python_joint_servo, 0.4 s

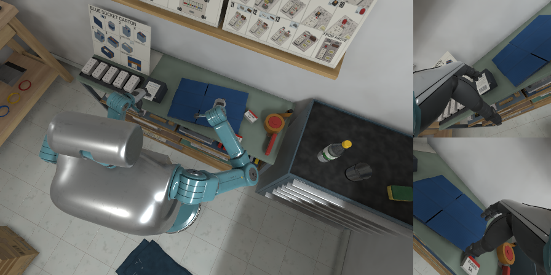R joints 28 39 -27 127 27 -96 42, 444 -233 1061, 0 0 -100, 100 -2 0, 82, tips 15 -2 124, 21 95 126, 4 96 125. L joints 18 0 -23 136 -9 -115 18, 388 131 1075, 0 0 -100, -100 0 0, 96, tips 15 12 123, 21 -106 124, 4 -106 125. Torso joints 431. Base. Camera -41 -323 2072, 32 10 -94, 27 -96 -1
right.servo_j([0.495, 0.685, -0.463, 2.216, 0.480, -1.671, 0.735])
right.gripper.move(0.082)
right.move_thumb(0.015, -0.002, 0.124)
right.move_index(0.021, 0.095, 0.126)
right.move_middle(0.004, 0.096, 0.125)
left.servo_j([0.306, 0.005, -0.404, 2.377, -0.161, -2.009, 0.309])
left.gripper.move(0.096)
left.move_thumb(0.015, 0.012, 0.123)
left.move_index(0.021, -0.106, 0.124)
left.move_middle(0.004, -0.106, 0.125)
torso.move(0.431)
base.move(0.000, 0.000, 0.000)

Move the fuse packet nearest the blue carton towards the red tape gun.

right.servo_j([0.218, 0.843, -0.323, 2.190, 0.471, -1.424, 0.747])
right.gripper.move(0.066)
right.move_thumb(0.015, 0.006, 0.124)
right.move_index(0.021, 0.088, 0.126)
right.move_middle(0.004, 0.088, 0.125)
